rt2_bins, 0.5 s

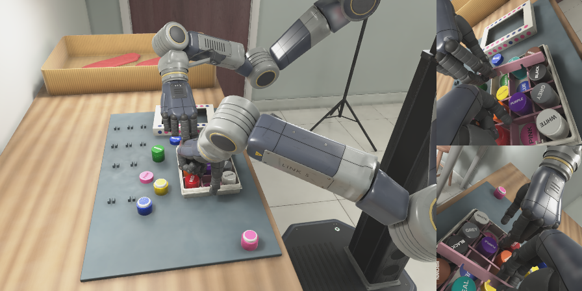R 543 5 72, 0 11 -99, -6 99 11, 0, tips 16 39 124, 24 53 126, 6 52 125, -10 41 57, -22 41 51. L 514 116 47, 1 -2 -100, -31 95 -2, 30, tips 15 -16 124, 15 -77 126, 6 -44 74, -10 -40 66, -21 -39 60. Base. Camera 591 648 513, -15 -80 -57, -99 17 3

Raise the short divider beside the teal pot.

0 129 128 136 128 153 128 255 128 128 128 128 128 128 128 128 128 128 130 127 128 128 128 129 127 139 128 128 128 189 128 125 128 128 131 128 128 128 128 128 128 128 128 128 128 128 128 128
